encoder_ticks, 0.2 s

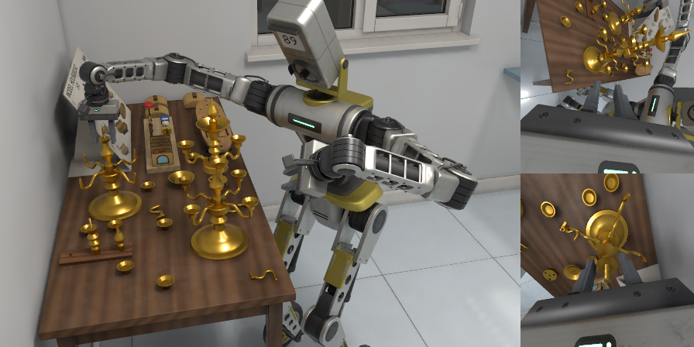R joints 123 68 -114 71 -81 101 -42, 444 -506 1027, 0 0 -100, 68 -73 0, 43. L joints 96 62 -70 93 -39 87 -2, 409 185 1136, -12 -79 -61, -66 -39 64, 24. Torso joints 363. Base. Camera 1222 833 1743, -64 -58 -50, -67 75 -1
3447,2825,755,2858,1122,3193,1571,43,3138,2749,1252,3112,1606,3044,2023,24,363,0,0,2048

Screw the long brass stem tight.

3456,2824,745,2857,1126,3192,1263,43,3139,2748,1252,3111,1606,3044,2024,24,363,0,0,2048
